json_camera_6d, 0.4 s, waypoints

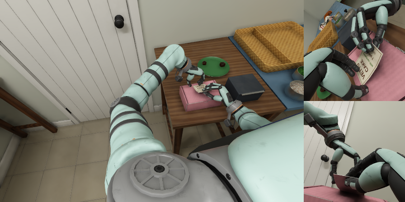R 235 -45 655, -72 -18 67, -3 -96 -29, 0, tips 13 34 104, 18 43 105, 3 45 105. L 201 -80 695, 14 59 79, -97 23 0, 30, tips 13 -18 104, 18 -61 105, 3 -60 105. Base. Camera 614, -9 -59 -80
{"right": {"position": [0.235, -0.045, 0.655], "rotation": [-0.689, 0.228, -0.687, -0.030, -0.957, -0.287], "gripper": 0.000, "thumb": [0.013, 0.034, 0.104], "index": [0.018, 0.043, 0.105], "middle": [0.003, 0.045, 0.105]}, "left": {"position": [0.201, -0.080, 0.695], "rotation": [0.177, 0.772, -0.611, -0.974, 0.226, 0.002], "gripper": 0.030, "thumb": [0.013, -0.018, 0.104], "index": [0.018, -0.061, 0.105], "middle": [0.003, -0.060, 0.105]}, "base": [0.000, 0.000, 0.000]}

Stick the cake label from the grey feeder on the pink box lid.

{"right": {"position": [0.235, -0.044, 0.656], "rotation": [-0.689, 0.228, -0.688, -0.031, -0.958, -0.286], "gripper": 0.000, "thumb": [0.014, 0.041, 0.102], "index": [0.017, 0.037, 0.102], "middle": [0.004, 0.044, 0.105]}, "left": {"position": [0.203, -0.069, 0.705], "rotation": [0.173, 0.772, -0.612, -0.976, 0.217, -0.002], "gripper": 0.030, "thumb": [0.013, -0.018, 0.104], "index": [0.018, -0.061, 0.105], "middle": [0.003, -0.061, 0.105]}, "base": [0.000, 0.000, 0.000]}
